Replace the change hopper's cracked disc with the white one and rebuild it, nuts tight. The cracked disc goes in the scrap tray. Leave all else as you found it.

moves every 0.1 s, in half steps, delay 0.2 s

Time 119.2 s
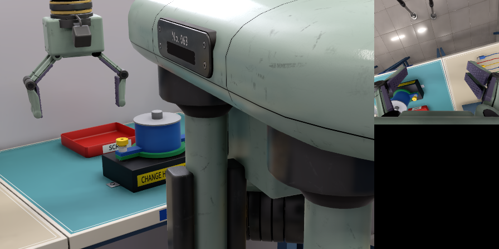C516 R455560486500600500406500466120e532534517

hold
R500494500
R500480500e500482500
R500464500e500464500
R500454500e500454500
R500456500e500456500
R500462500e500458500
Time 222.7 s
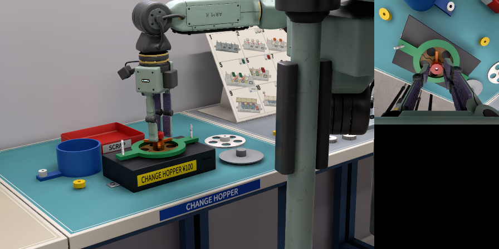C516 R480595572500600500559500581031e566537600

R498500499500618500500e502500501
R500500500500612500468e501496498
R500500500500572500500
R500500500500526500500e501504503
hold
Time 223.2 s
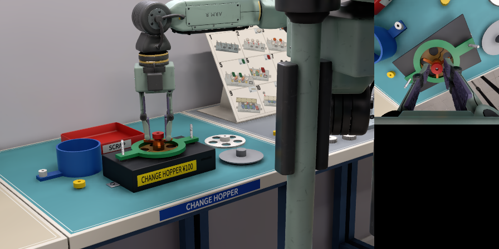C516 R480595572500600500600500496028e566537600

hold
hold
hold
hold
R500500500500492500500
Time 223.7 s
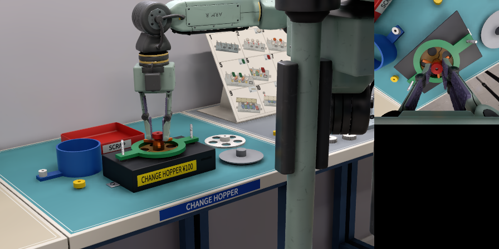C516 R480595572500600500600500495023e566538601

R500500500500450500500
R500500500500406500500
R500500500500384500500
R500500500500380500500e490546513
R500500500500380500500
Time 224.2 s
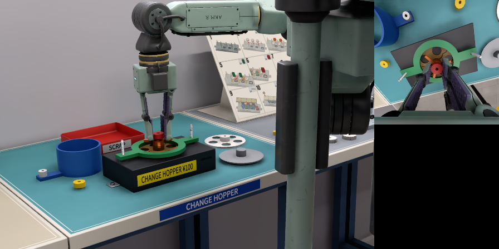C516 R481595572500600500591500541023e565541602

R500500500500382500500e499508502
R499498502500382500500
R499498502500382500500e501494498
R497498501500380500500e500498500
R497498501500380500500e498496499
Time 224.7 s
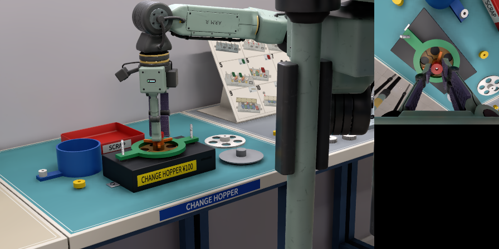C516 R481595572500600500503500600023e564549604

R497498501500382500500e498496499
R498500499500382500500e497504501
R498500499500380500500e498498499
R498498499500380500500
R498498499501378498500e498494499
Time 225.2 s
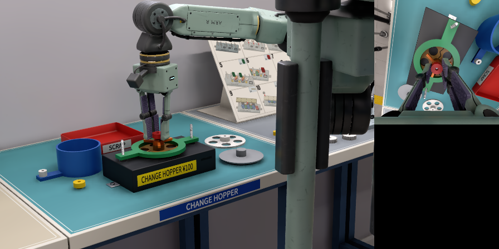C516 R481595572500600500407500536023e564548604

R498498499501382498500e497492498
R498498499500380500500e499490497
R498500499501380498500e498494499
R498500499501382498500e496498500
R498498499499380497500e497500501
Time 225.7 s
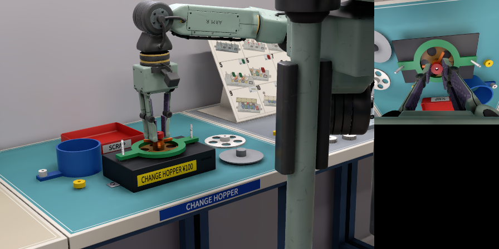C516 R481595572500600500427500432023e564548604

R498498499501378498500
R499498497500388500500
R499498497500428500500
hold
R500498500500496500500
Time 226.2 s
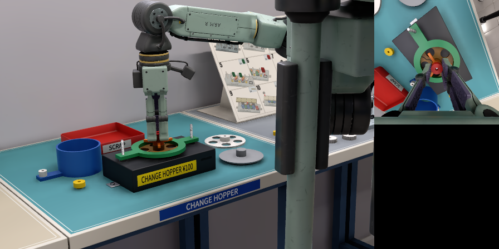C516 R480595572500600500516500401023e562552605

hold
hold
R501498498500502500510
R499498497500502500509
R501498498500500500500
R500498500
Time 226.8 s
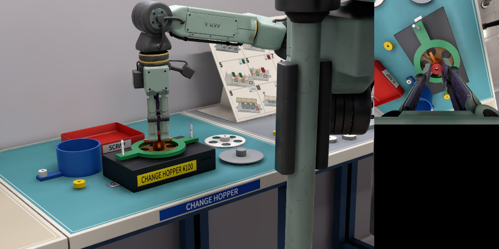C516 R480595572500600500517500402024e562553605

R499500502500508500500
R500502500500550500500e509478496
R500502500500594500500
R500500500500616500500
R500500500500620500500
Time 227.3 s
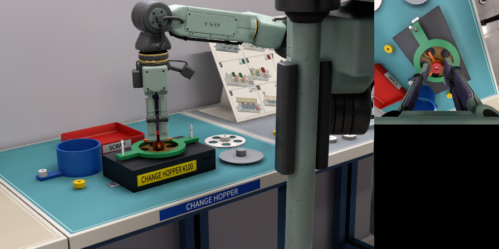C516 R480595572500600500492500400032e564548604

R500498500500620500500
R500498500500620500500
R500500500500618500500e508470491
R500500500501620503500e506486494
R502500501502620501500e503498499
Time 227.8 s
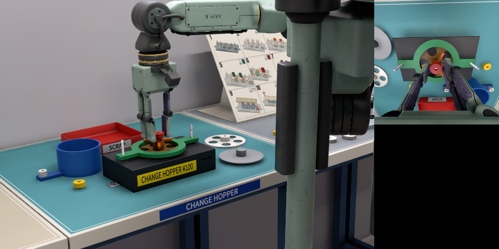C516 R480595572501600500407501464032e566538601

R500500500500620500500e500498500
R498500499499620502500e498508503
R500500500500618500500e502502501
R500500500500620500500e500502500
R500500500500622500500e501496498
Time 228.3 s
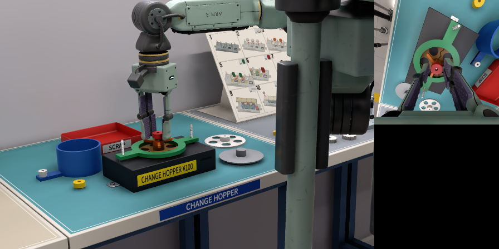C516 R480595572500600500426500568032e566538601

R500500500500620500500e500500500
R500500500500620500500e501496498
R500500500502620501500e500500500
R500500500502620501500e501496498
R500500500500618500500e499502502
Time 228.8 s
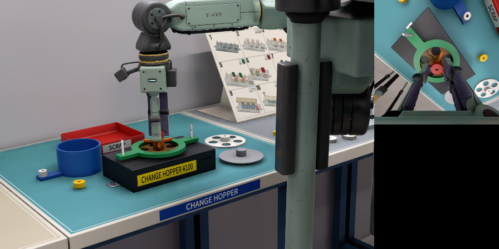C516 R480595572500600500530500595032e566537600

R500500500500620500500e500498500
R500500500500622500500e496508502
R500500500500612500467e501498498
R500500500500570500500
R500500500500526500500
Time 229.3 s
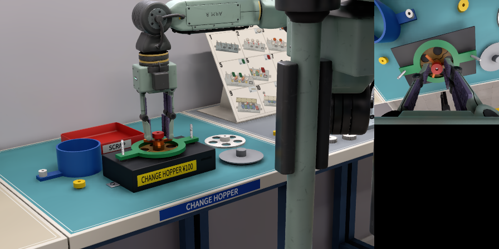C516 R480595572500600500599500516032e566537600

hold
hold
hold
hold
hold
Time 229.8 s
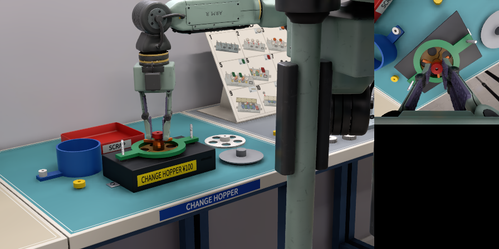C516 R480595572500600500600500495024e566536600

R500500500500492500500
R500500500500450500500
R500500500500404500500
R500500500500384500500e491546516
R500500500500380500500
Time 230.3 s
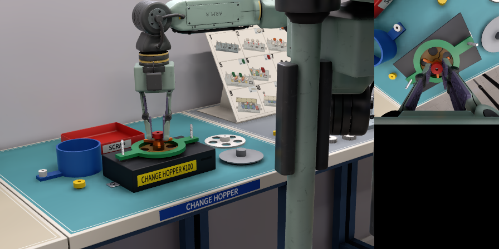C516 R480595572500600500598500520023e566540601

R500500500500382500500
R500500500500382500500e498512503
R500500500500380500500
R500500500500380500500e500500500
R498500499500378500500e497496498
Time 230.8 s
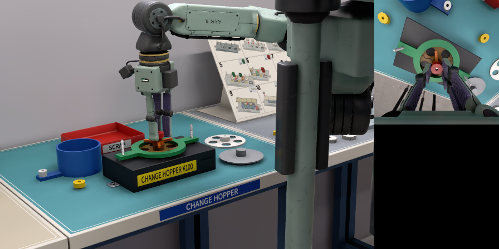C516 R481595572500600500525500597023e564548604

R498500499500380500500e497504501
R497500501500382500500e498498499
R498500499500380500500
R498500499500380500500e497496498
R498500499500380500500e498498499
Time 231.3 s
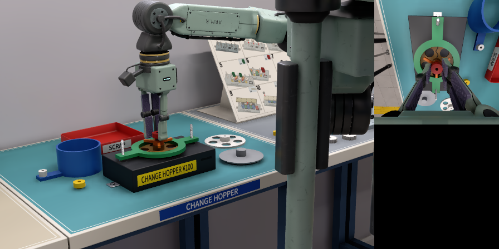C516 R481595572500600500424500565023e564549604

R498500499500382500500e499492497
R498500499501378498500e496498500
R498500499501380498500e496498500
R498500499500380500500e498498499
R498500499500382500500e497504501
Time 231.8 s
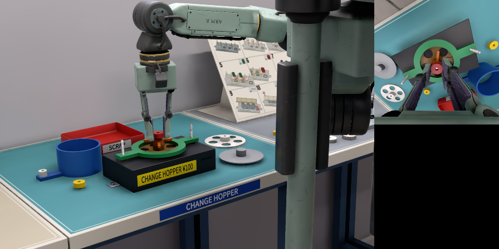C516 R481595572500600500409500458023e564548604

R498500499501380498500e496498500
R498500499501382498500e495504501
R498500499501388498500
R498500499500430500500
R498500499500474500500
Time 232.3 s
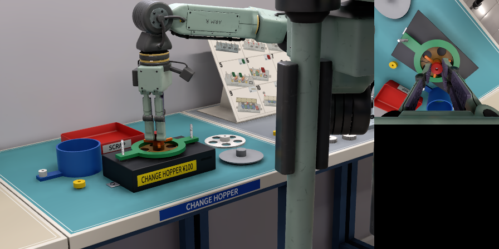C516 R481594572500600500496500400023e563550604

hold
hold
R498500499500500500510
R498500499500500500508
hold
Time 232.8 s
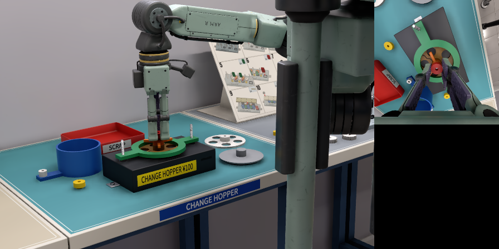C516 R481594572500600500518500402023e563551604

hold
R502500501500528500500
R502500501500576500500
R500498500500608500500
R500498500500618500500
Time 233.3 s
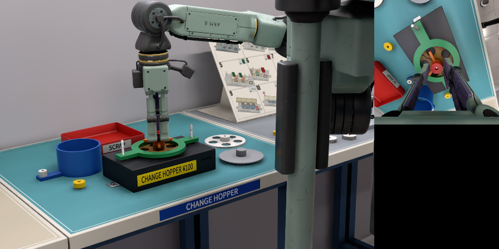C516 R480595572500600500502500400031e563549604

R500500500500620500500e512452486
R500500500500622500500
R501500498500618500500
R500500500500618500500e505488496
R500500500502620501500e502502501
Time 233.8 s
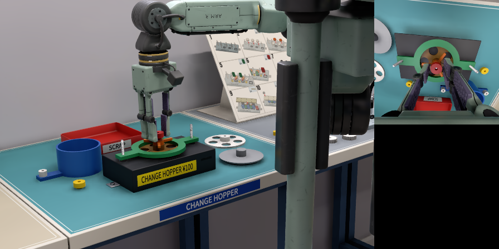C516 R480594572500600500411500453031e566537600

R500500500501620503500e502504501
R500500500500620500500e501506503
R500500500500620500500e499504502
R500500500500620500500e500500500
R500500500500620500500e503496499
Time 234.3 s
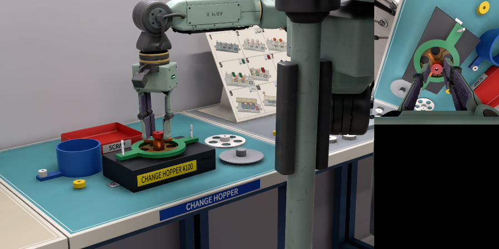C516 R481594572500600500413500550031e566538600

R500500500500620500500e500500500
R500500500500618500500e500500500
R500500500502620501500e500500500
R500500500502620501500e501496498
R500500500500620500500e499506502
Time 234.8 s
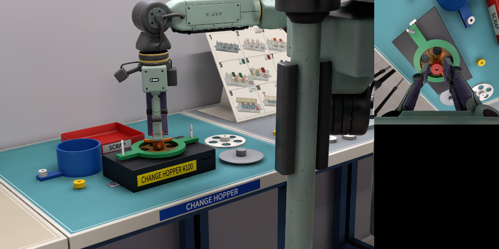C516 R481594572500600500518500598031e566537600

R500500500500622500500e500498500
R498500499500620500500e499504502
R500500500500618500500e501496498
R500500500500618500500e502502501
R500500500502620501500e501494498
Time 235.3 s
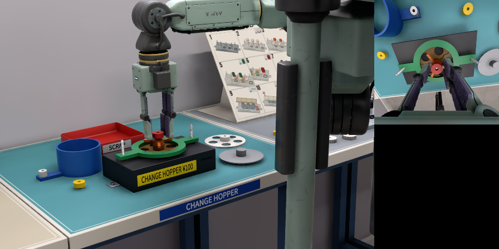C516 R480594571500600500597500526031e566537600

R500500500502592501468
R500500500500544500500
hold
hold
hold
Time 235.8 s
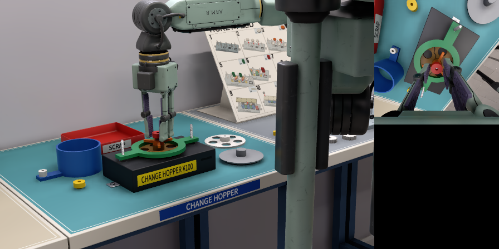C516 R480594572500600500587500451025e566535599

hold
hold
hold
hold
hold
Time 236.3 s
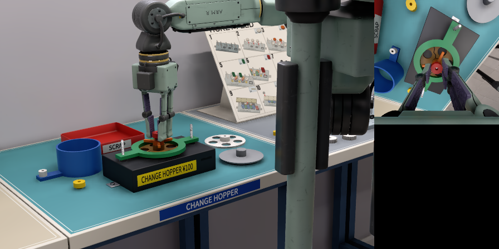C516 R480594572500600500588500452024e566535599

R500500500500450500500
R500500500500400500500
R500498500500384500500e490550517
R500498500500380500500
R499498502500382500500
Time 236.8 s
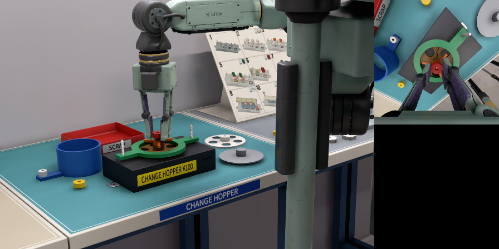C516 R481594572500600500600500498023e565542602

R499498502500382500500
R499498502500380500500e493508500
R497498501500382500500
R497498501500382500500e499490497
R497498501500380500500
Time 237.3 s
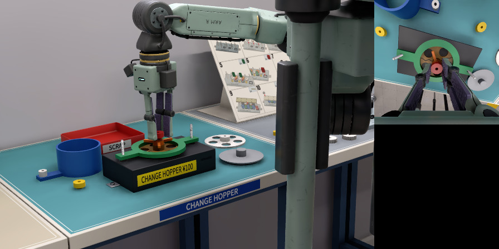C516 R481594572500600500546500589023e564549604

R497496501500380500500e502486497
R498496499500378500500
R498496499500380500500e501492498
R498496499500380500500e498496499
R498496499500382500500e500498500
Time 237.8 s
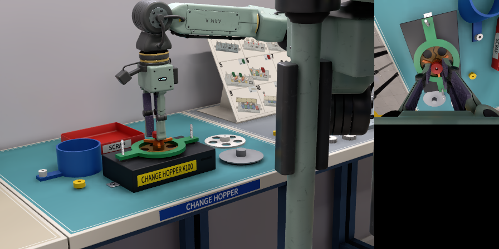C516 R481594572500600500439500579023e564548603

R498496499500378500500e500498500
R498496499500382500500e497502501
R498496499498380499500e498496499
R498494499498382499500e498496499
R499494497500382500500e499490497
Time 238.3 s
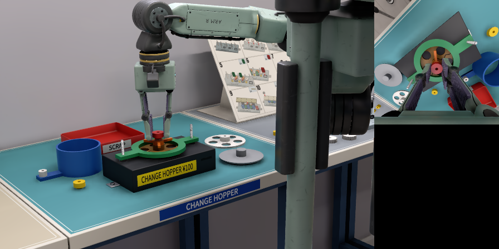C516 R481594572500600500402500480023e564548604

R499494497500380500500e497502501
R499494497500380500500e500498500
R500496500501380498500e498496499
R500500500501386498500
R500500500500428500500
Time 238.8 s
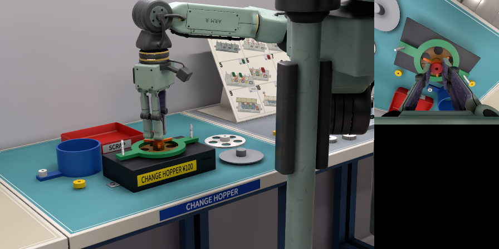C516 R480593572500600500475500403023e564547603

hold
hold
hold
R500490500
R500478500500504500500
